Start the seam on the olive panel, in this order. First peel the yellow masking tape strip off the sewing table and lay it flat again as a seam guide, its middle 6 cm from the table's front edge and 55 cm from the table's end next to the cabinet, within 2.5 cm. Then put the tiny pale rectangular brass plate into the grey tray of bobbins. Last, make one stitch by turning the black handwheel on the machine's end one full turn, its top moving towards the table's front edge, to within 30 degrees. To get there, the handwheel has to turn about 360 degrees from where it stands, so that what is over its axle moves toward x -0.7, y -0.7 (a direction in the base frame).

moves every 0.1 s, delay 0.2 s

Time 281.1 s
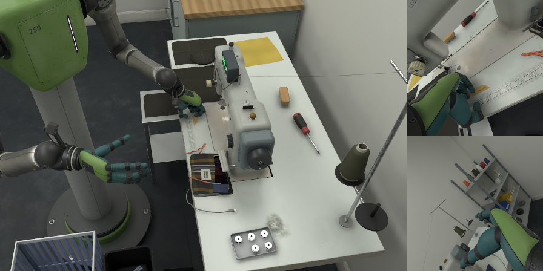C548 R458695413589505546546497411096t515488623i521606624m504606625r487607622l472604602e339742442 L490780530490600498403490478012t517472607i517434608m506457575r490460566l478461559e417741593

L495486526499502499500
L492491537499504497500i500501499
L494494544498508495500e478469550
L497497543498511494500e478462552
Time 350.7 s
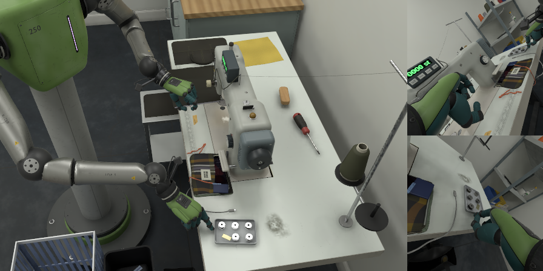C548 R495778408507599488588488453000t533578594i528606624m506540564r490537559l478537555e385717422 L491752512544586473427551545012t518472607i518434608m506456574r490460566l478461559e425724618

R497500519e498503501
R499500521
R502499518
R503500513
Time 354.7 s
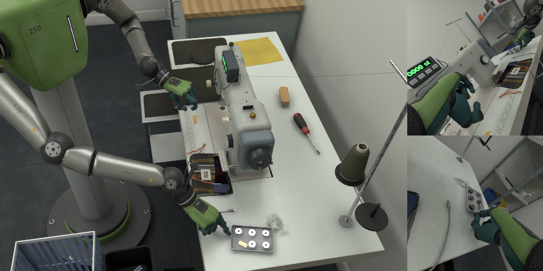C548 R507778404507599488588488453000t533578594i528606624m506540564r490537559l478537555e401710430 L491752512544586473427551545012t518472607i518434608m506456574r490460566l478461559e425724618

hold
hold
hold
hold
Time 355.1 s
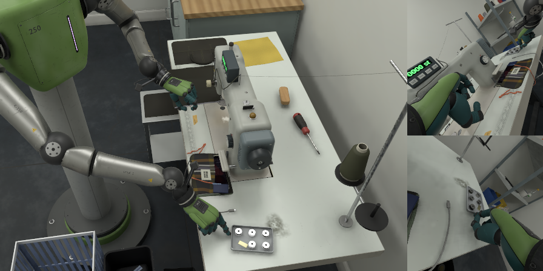C548 R507778404507599488588488453000t533578594i528606624m506540564r490537559l478537555e401710430 L491752512544586473427551545012t518472607i518434608m506456574r490460566l478461559e425724618

hold
hold
hold
hold
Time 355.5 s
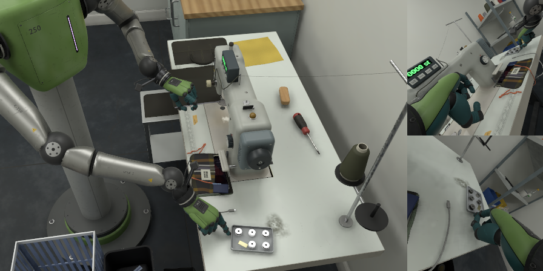C548 R507778404507599488588488453000t533578594i528606624m506540564r490537559l478537555e401710430 L491752512544586473427551545012t518472607i518434608m506456574r490460566l478461559e425724618

hold
hold
hold
hold
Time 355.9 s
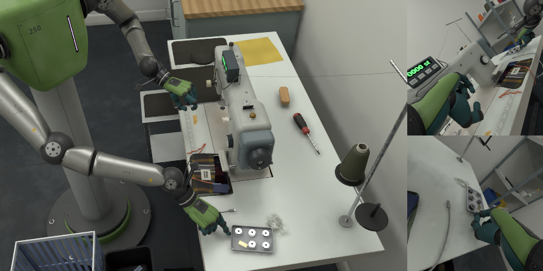C548 R507778404507599488588488453000t533578594i528606624m506540564r490537559l478537555e401710430 L491752512544586473427551545012t518472607i518434608m506456574r490460566l478461559e425724618

hold
hold
hold
hold
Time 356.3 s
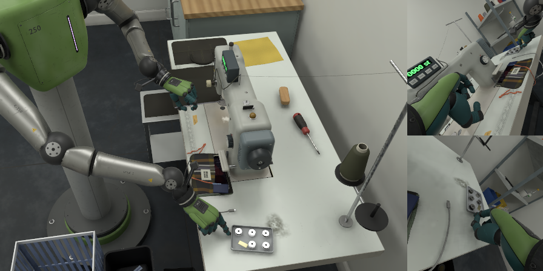C548 R507778404507599488588488453000t533578594i528606624m506540564r490537559l478537555e401710430 L491752512544586473427551545012t518472607i518434608m506456574r490460566l478461559e425724618

hold
hold
hold
hold
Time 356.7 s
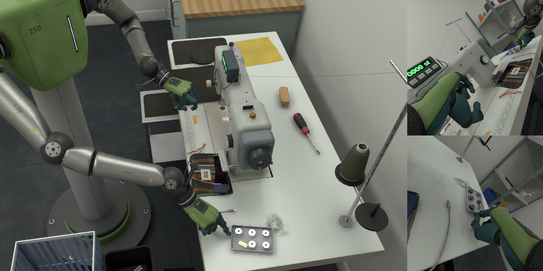C548 R507778404507599488588488453000t533578594i528606624m506540564r490537559l478537555e401710430 L491752512544586473427551545012t518472607i518434608m506456574r490460566l478461559e425724618

hold
hold
hold
hold
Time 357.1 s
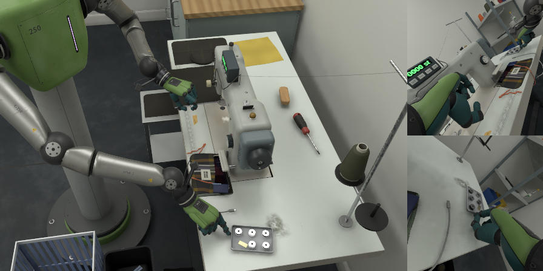C548 R507778404507599488588488453000t533578594i528606624m506540564r490537559l478537555e401710430 L491752512544586473427551545012t518472607i518434608m506456574r490460566l478461559e425724618

hold
hold
hold
hold
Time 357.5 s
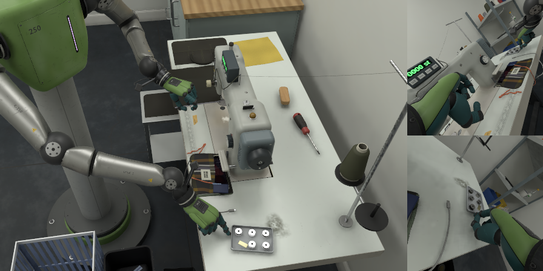C548 R507778404507599488588488453000t533578594i528606624m506540564r490537559l478537555e401710430 L491752512544586473427551545012t518472607i518434608m506456574r490460566l478461559e425724618

hold
hold
hold
hold
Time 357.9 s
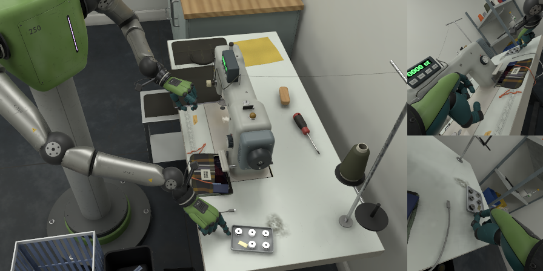C548 R507778404507599488588488453000t533578594i528606624m506540564r490537559l478537555e401710430 L491752512544586473427551545012t518472607i518434608m506456574r490460566l478461559e425724618

hold
hold
hold
hold
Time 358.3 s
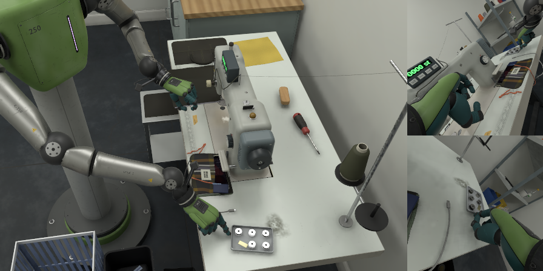C548 R507778404507599488588488453000t533578594i528606624m506540564r490537559l478537555e401710430 L491752512544586473427551545012t518472607i518434608m506456574r490460566l478461559e425724618

hold
hold
hold
hold
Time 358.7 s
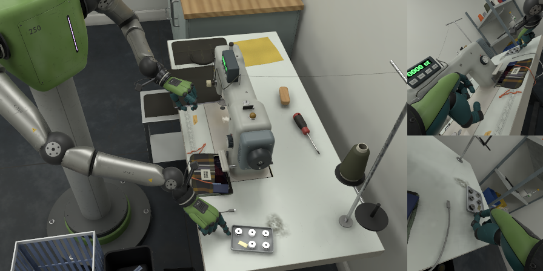C548 R507778404507599488588488453000t533578594i528606624m506540564r490537559l478537555e401710430 L491752512544586473427551545012t518472607i518434608m506456574r490460566l478461559e425724618

hold
hold
hold
hold
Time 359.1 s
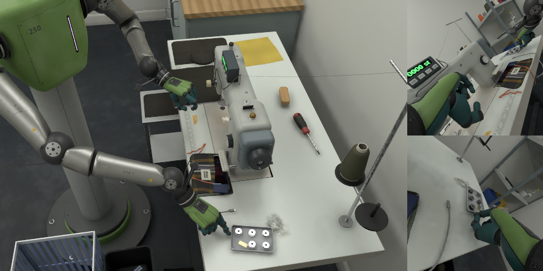C548 R507778404507599488588488453000t533578594i528606624m506540564r490537559l478537555e401710430 L491752512544586473427551545012t518472607i518434608m506456574r490460566l478461559e425724618

hold
hold
hold
hold
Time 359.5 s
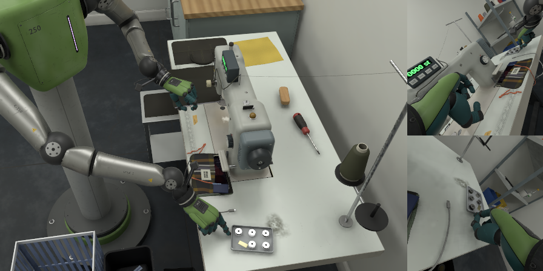C548 R507778404507599488588488453000t533578594i528606624m506540564r490537559l478537555e401710430 L491752512544586473427551545012t518472607i518434608m506456574r490460566l478461559e425724618

hold
hold
hold
hold
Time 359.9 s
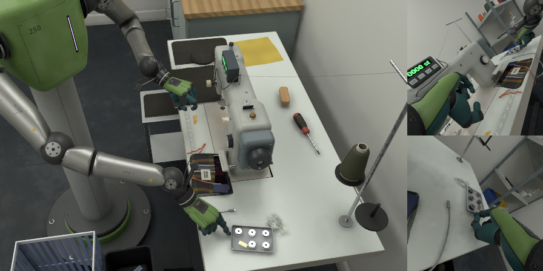C548 R507778404507599488588488453000t533578594i528606624m506540564r490537559l478537555e401710430 L491752512544586473427551545012t518472607i518434608m506456574r490460566l478461559e425724618

hold
R496490503
R493478506500498500500
R495469507500494498500e483498477
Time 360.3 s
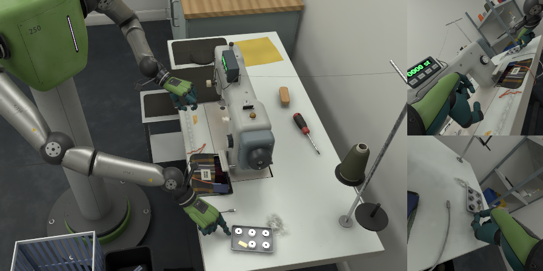C548 R507777404507599488588488453000t533578594i528606624m506540564r490537559l478537555e401710430 L491752512544586473427551545012t518472607i518434608m506456574r490460566l478461559e425724618

R501464509500489496500
R506462510499485495500
R508464509499484494500
R509465508500484494500
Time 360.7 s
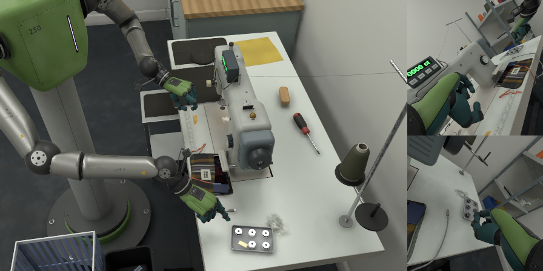C548 R507763408513598488592483464000t533578594i528606624m506540564r490537559l478537555e394709421 L491752512544586473427551545012t518472607i518434608m506456574r490460566l478461559e425724618

R510464508500484494500
R512464510500484494500
R514464512500484494500
R519464514500484494500
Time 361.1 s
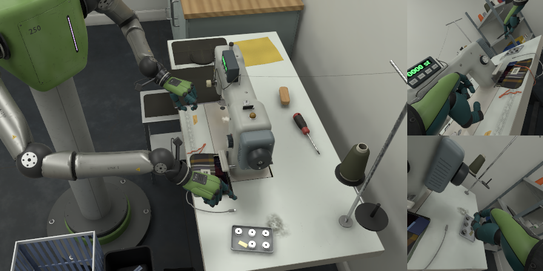C548 R511747412525597491596474488000t533578594i528606624m506540564r490537559l478537555e391704415 L491752512544586473427551546012t518472607i518434608m506456574r490460566l478461559e425724618

R524465517500484494500
R528466519500485495500
R529468520499486495500
R531476522499488495500
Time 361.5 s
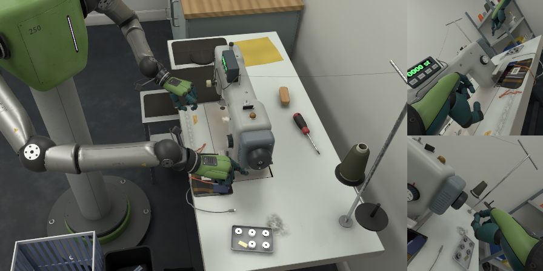C548 R521731419534594498593466511000t533578594i528606624m506540564r490537559l478537555e397696414 L491752512544586473427551545012t518472607i518434608m506456574r490460566l478461559e425724618

R532487523500491496500e533480531
R529499521500495498500e530480532
R523508517499498499500e525484532
R512513511499499499500e515492522
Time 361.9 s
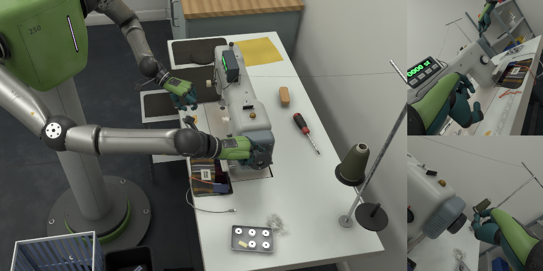C548 R535722429540592504588461526000t533578594i528606624m506540564r490537559l478537555e410687424 L491752512544586473427551545012t518472607i518434608m506456574r490460566l478461559e425724618

R504514505e505499510
R500510501
hold
hold
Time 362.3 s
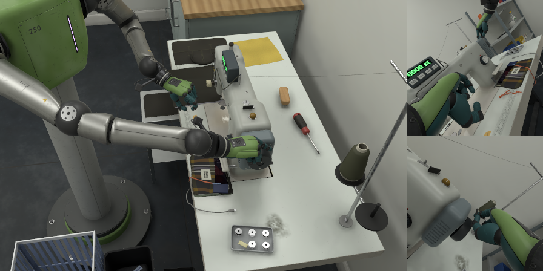C548 R540728433540591503587460528000t533578594i528606624m506540564r490537559l478537555e417683434 L491752512544586473427551545012t518472607i518434608m506456574r490460566l478461559e425724618

hold
hold
hold
hold
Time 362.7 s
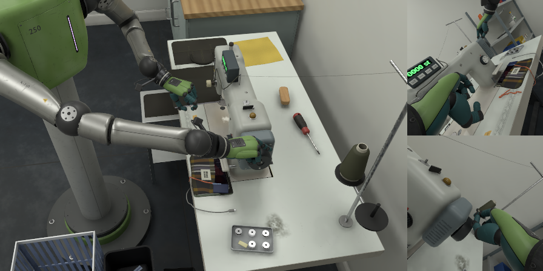C548 R540728433541591503587460528000t533578594i528606624m506540564r490537559l478537555e417684434 L491752512544586473427551545012t518472607i518434608m506456574r490460566l478461559e425724618

hold
hold
hold
hold
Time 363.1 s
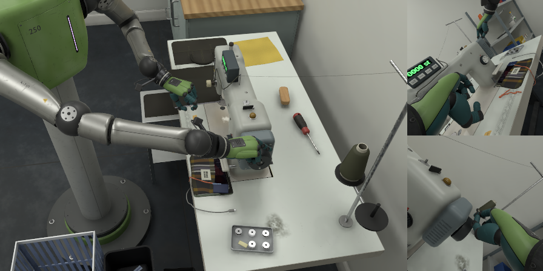C548 R540728433541591503587460528000t533578594i528606624m506540564r490537559l478537555e417684434 L491752512544586473427551545012t518472607i518434608m506456574r490460566l478461559e425724618

hold
hold
hold
hold
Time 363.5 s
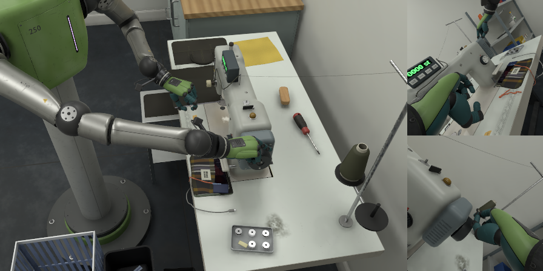C548 R540728433541591503587460528000t533578594i528606624m506540564r490537559l478537555e417684434 L491752512544586473427551545012t518472607i518434608m506456574r490460566l478461559e425724618

hold
hold
hold
hold
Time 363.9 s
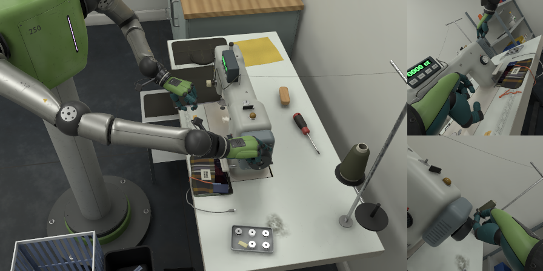C548 R540728433541591503587460528000t533578594i528606624m506540564r490537559l478537555e417684434 L491752512544586473427551545012t518472607i518434608m506456574r490460566l478461559e425724618

hold
hold
hold
hold
hold
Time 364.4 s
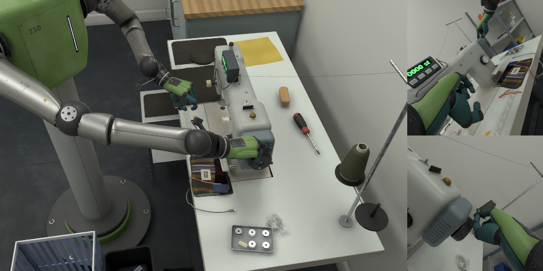C548 R540728433541591503587460528000t533578594i528606624m506540564r490537559l478537555e417684434 L491752512544586473427551545012t518472607i518434608m506456574r490460566l478461559e425724618

hold
hold
hold
hold
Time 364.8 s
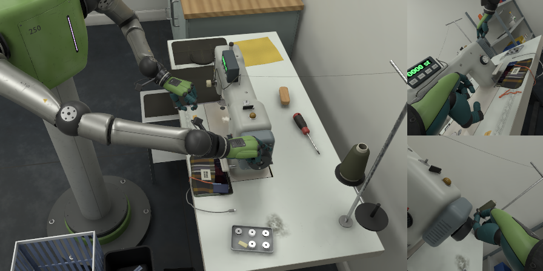C548 R540728433541591503587460528000t533578594i528606624m506540564r490537559l478537555e417684434 L491752512544586473427551545012t518472607i518434608m506456574r490460566l478461559e425724618

hold
hold
hold
hold
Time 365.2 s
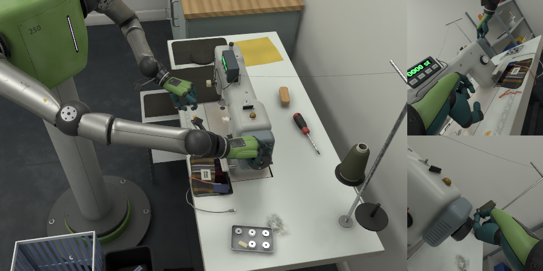C548 R540728433541591503587460528000t533578594i528606624m506540564r490537559l478537555e417684434 L491752512544586473427551545012t518472607i518434608m506456574r490460566l478461559e425724618

hold
hold
hold
hold
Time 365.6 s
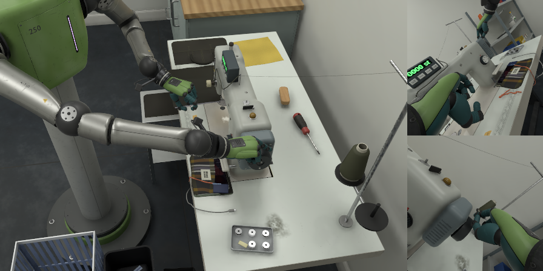C548 R540728433541591503587460528000t533578594i528606624m506540564r490537559l478537555e417684434 L491752512544586473427551545012t518472607i518434608m506456574r490460566l478461559e425724618

hold
hold
hold
hold
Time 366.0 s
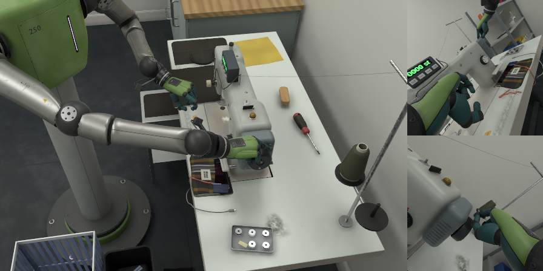C548 R540728433541591503587460528000t533578594i528606624m506540564r490537559l478537555e417684434 L491752512544586473427551545012t518472607i518434608m506456574r490460566l478461559e425724618

hold
R499501500
R498503499
R498504499
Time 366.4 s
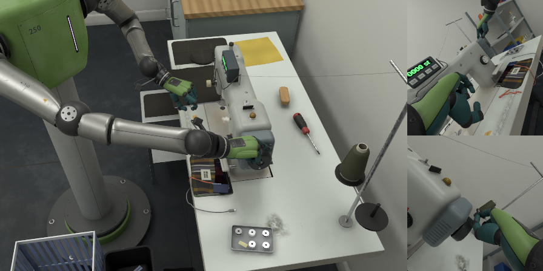C548 R540728433541591503587460528000t533578594i528606624m506540564r490537559l478537555e417684434 L491752512544586473427551545012t518472607i518434608m506456574r490460566l478461559e425724618

R498504500e498499496
R498504500e498498495
R498503499e498499496
R498503500e499500497
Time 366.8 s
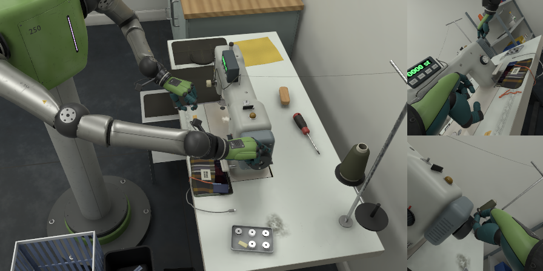C548 R539729433540591503587460528000t533578594i528606624m506540564r490537559l478537555e417684433 L491752512544586473427551545012t518472607i518434608m506456574r490460566l478461559e425724618

R498502500e499499498
R499502499
R499503499i501503497
R498503500i501503497
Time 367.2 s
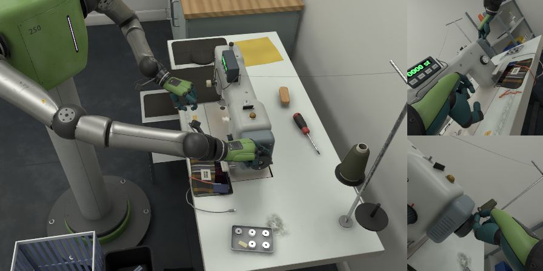C548 R538731433541591504587460528000t533578594i528607624m506540564r490537559l478537555e416684431 L491752512544586473427551545012t518472607i518434608m506456574r490460566l478461559e425724618

R498503500i501502497
Ri501501498
hold
Ri500497500
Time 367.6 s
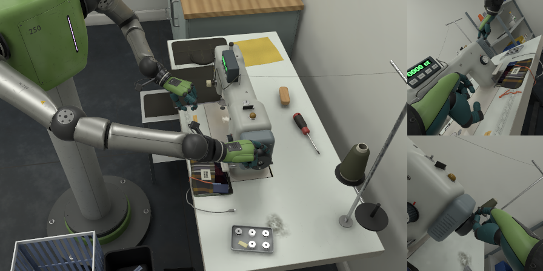C548 R538732432541591503587460527000t533578594i529611620m506540564r490537559l478537555e415685430 L491752512544586473427551545012t518472607i518434608m506456574r490460566l478461559e425724618

hold
hold
Ri500499501
hold
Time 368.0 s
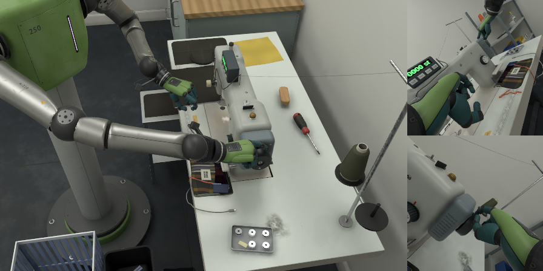C548 R538732433541591503587460527000t533578594i529611619m506540564r490537559l478537555e415685430 L491752512544586473427551545012t518472607i518434608m506456574r490460566l478461559e425724618

R499501499i500498501
R498502498501500498500i500498501
R495504498501500495500e490506487
R492505498501500492500i500497502e484511481
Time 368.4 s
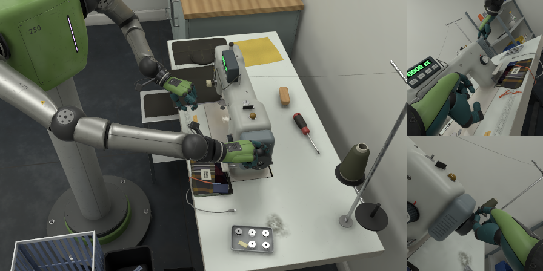C548 R537732432541591503587460528000t533578594i529611620m506540564r490537559l478537555e415685430 L491752512544586473427551545012t518472607i518434608m506456574r490460566l478461559e425724618

R490506498501500489500i500497502e479522482
R488507498502499486500e476532488
R491506498501500489500e482527494
R496503498i500494503
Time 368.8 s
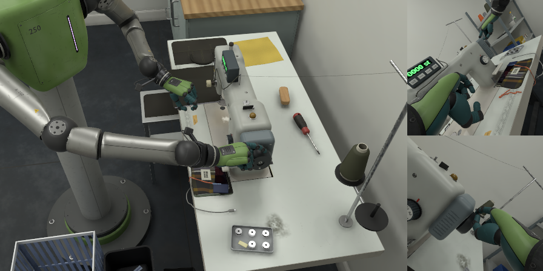C548 R535733432551586505582450527000t533578594i529614619m506540564r490537559l478537555e409690424 L491752512544586473427551545012t518472607i518434608m506456574r490460566l478461559e425724618

Ri500493503
Ri500492503
Ri499491504
Ri499490504
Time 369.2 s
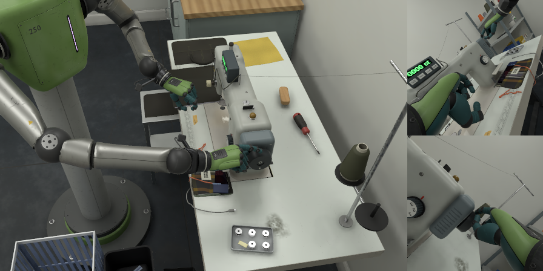C548 R533734431559580505577441526000t533578594i529614620m506540564r490537559l478537555e404697422 L491752512544586473427551545012t518472607i518434608m506456574r490460566l478461559e425724618

hold
R500502500499499504500i499490503
R499502500499499510500
R499503500499500512500i499491503
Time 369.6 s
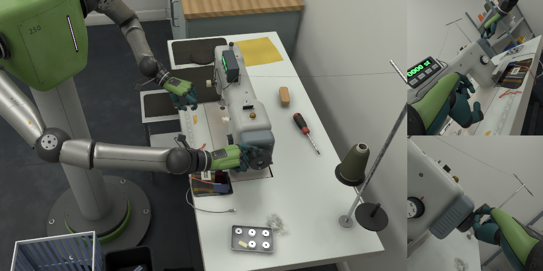C548 R533734432560580505576441526000t533578594i529612621m506540564r490537559l478537555e404697422 L491752512544586473427551545012t518472607i518434608m506456574r490460566l478461559e425724618

R498504499498500512500i500490504
R497507498498500507500i500488504
R497511498499500500500i500488504
R496515500500500493500
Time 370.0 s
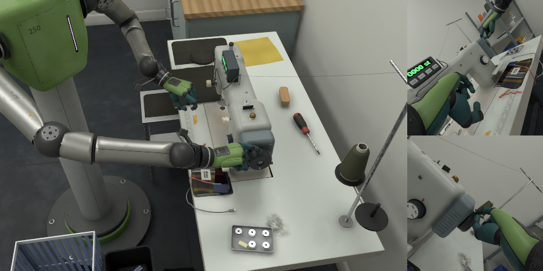C548 R532733432549587506583451527000t533578594i528614620m506540564r490537559l478537555e407688420 L491752512544586473427551545012t518472607i518434608m506456574r490460566l478461559e425724618

R496517501501500488500i500485505
R497518500501499485500i500484505
R498519499500500484500i500483506
R498518498500501489500i500483505
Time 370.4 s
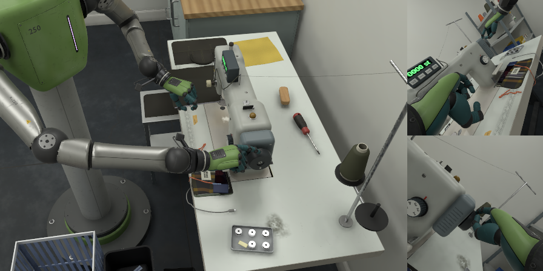C548 R531735432559580507577441526000t533578594i528615619m506540564r490537559l478537555e402698421 L491752512544586473427551545012t518472607i518434608m506456574r490460566l478461559e425724618

R499514498i501482505
hold
Ri499481505
hold
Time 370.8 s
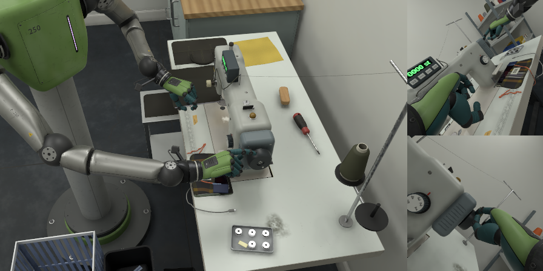C548 R531738431573568508565428525000t533578594i529613620m506540564r490537559l478537555e399713432 L491752512544586473427551545012t518472607i518434608m506456574r490460566l478461559e425724618

Ri498482505
Ri498482505
R502512500497501500500
R501515499496502494500e502509516
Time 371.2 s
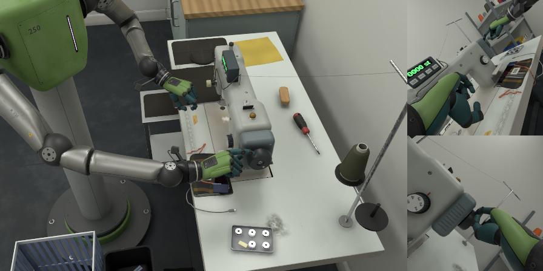C548 R530738431573567508564427525000t533578594i530611621m506540564r490537559l478537555e399713432 L491752512544586473427551545012t518472607i518434608m506456574r490460566l478461559e425724618

R501519498494503491500i498482505e503512523
R502520497492504490500e505509526
R502520498491505490500e508504524
R503520498491506490500e511498520
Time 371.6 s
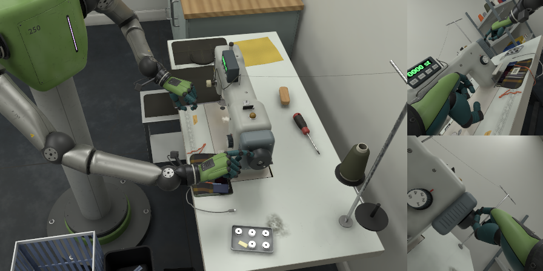C548 R530739431579561505558423526000t533578594i529610621m506540564r490537559l478537555e398718438 L491752512544586473427552545012t518472607i518434608m506456574r490460566l478461559e425724618

R504519498491506493500e512494515
R504518498491507497500i498480506e509495510
R504515498493506500500i499479506
hold
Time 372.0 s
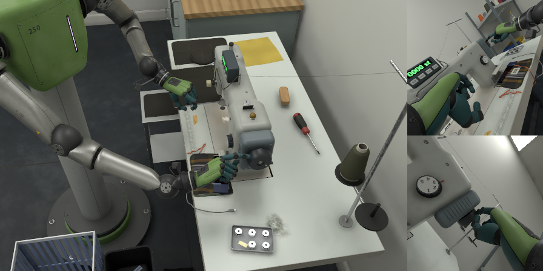C548 R530743430591541494541415533000t533578594i528612620m506540564r490537559l478537555e401719446 L491752512544586473427552545012t518472607i518434608m506456574r490460566l478461559e425724618

R506510499
Ri500476507
hold
hold
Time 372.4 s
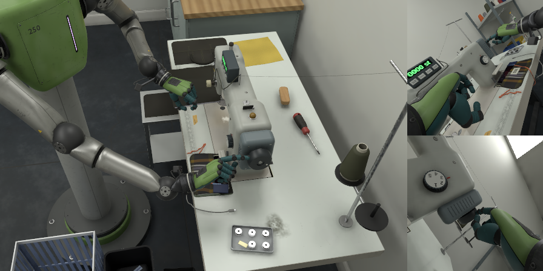C548 R530744429593536489538415536000t533578594i528614620m506540564r490537559l478537555e402718448 L491752512544586473427552545012t518472607i518434608m506456574r490460566l478461559e425724618

R506509499498503506500i501476506
Ri501476506
Ri501475506
Ri500475506
